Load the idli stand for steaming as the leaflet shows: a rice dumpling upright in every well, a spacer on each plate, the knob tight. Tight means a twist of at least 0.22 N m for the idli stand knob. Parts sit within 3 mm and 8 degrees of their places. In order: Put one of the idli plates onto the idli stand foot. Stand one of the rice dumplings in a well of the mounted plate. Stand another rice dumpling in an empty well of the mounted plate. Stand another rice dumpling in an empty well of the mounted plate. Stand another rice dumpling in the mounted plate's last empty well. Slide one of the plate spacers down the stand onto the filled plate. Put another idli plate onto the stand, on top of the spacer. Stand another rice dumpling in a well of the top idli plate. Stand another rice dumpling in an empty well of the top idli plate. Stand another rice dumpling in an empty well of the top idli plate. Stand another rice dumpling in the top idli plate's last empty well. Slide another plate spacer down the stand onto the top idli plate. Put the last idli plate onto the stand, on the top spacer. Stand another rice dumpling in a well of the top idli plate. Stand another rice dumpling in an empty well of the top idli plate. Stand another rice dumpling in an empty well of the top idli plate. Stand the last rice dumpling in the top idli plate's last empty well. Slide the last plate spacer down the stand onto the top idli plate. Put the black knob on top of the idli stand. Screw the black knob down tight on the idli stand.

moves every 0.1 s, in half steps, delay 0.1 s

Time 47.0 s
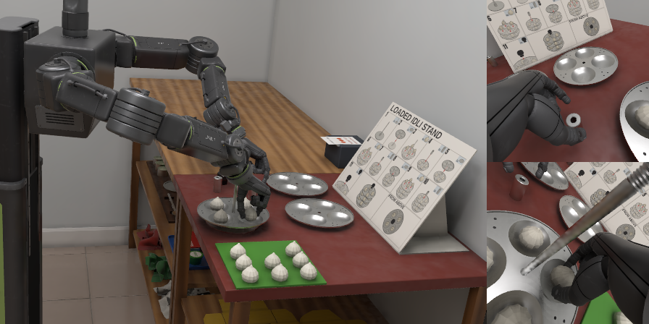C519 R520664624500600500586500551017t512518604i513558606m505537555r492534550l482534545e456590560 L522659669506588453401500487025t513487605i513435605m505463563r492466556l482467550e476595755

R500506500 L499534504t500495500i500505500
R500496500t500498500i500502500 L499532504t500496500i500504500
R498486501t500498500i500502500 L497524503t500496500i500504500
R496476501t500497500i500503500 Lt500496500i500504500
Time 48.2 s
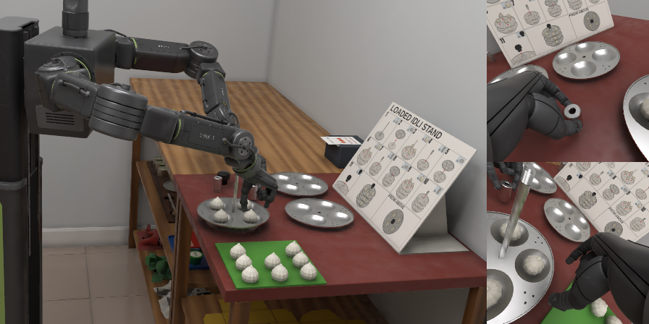C519 R523652609494599509584500554033t512508604i513570606m505537562r492534554l482534548e446588553 L522661669506588453401500487009t513476604i513445605m505463561r492466554l482467549e476597755

R514472392520492511500 L485392477t501488497i502512497m500500497r500500497l501500498e503430491
R512474407517492509500r500500501 L477384463m500500497l501500498e505428482
R507482438 L468386447r500500498
Rm500500501 L464392434m500500497r500500498l500500498
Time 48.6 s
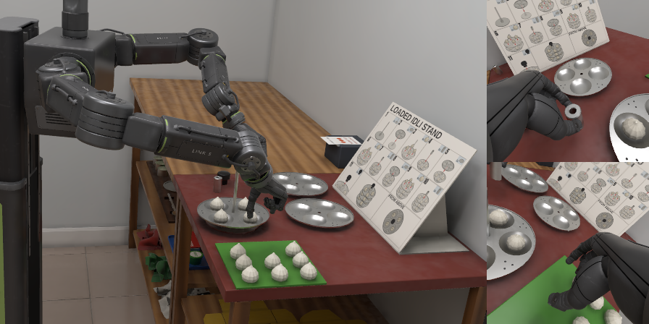C519 R525648593487597519582499557033t512508604i513570606m505537562r492534555l482533550e443591550 L519643664506588453401500487009t513476604i513445605m505463557r492467551l483467546e476586753

R500496492502500501500 L462402420
R498498501 L463412409m500500498r500500498l500500498e516448420
L464422400m500500498r500499498e516452406
L466432393e512456400
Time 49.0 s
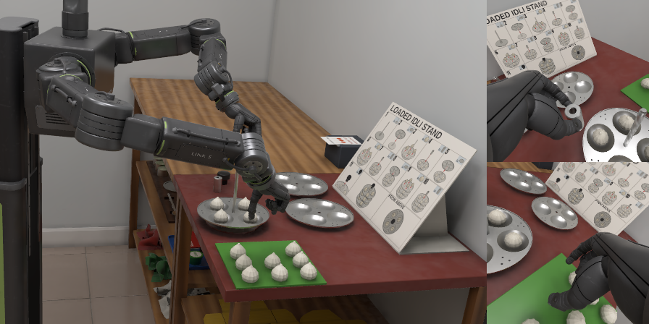C519 R525648591487597520582499557033t512508604i513570606m505537563r492534556l482533550e443591550 L514628649506588454401500487009t513476604i513445605m505463555r492467549l482467544e479577741

L470446396
L473460408m500499499r499499499l500499499
L479476437
hold
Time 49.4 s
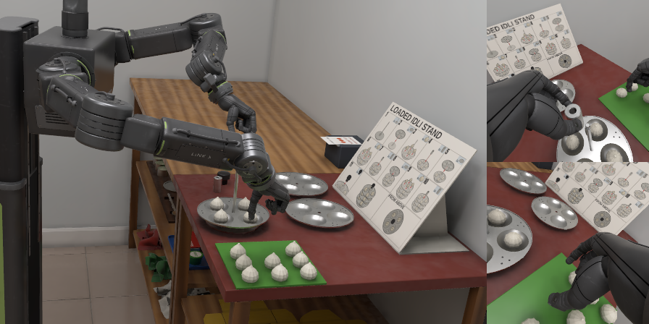C519 R525648591487597520582499557033t512508604i513570606m505537563r492534556l482533550e443591550 L510621635506589454401500487009t513476604i513445605m505463553r492466548l482467544e480573729

hold
Lt501492498i500508498r500499499l500499500
L499498502t501495499i500505499r500499500
Lm500500501r500499501l500500501
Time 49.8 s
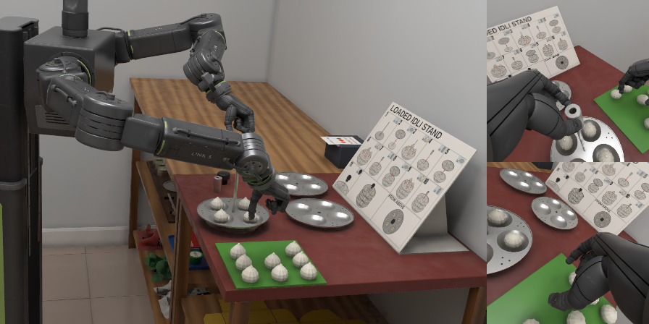C519 R525648592487597520582499557033t512508604i513570606m505537563r492534556l482533550e443591550 L509620632506588454401500487010t513476604i513445606m505462553r491465547l482465543e480572725

L498500501m500501502r500500502
L499504502l500500502
L499510504
L499512504
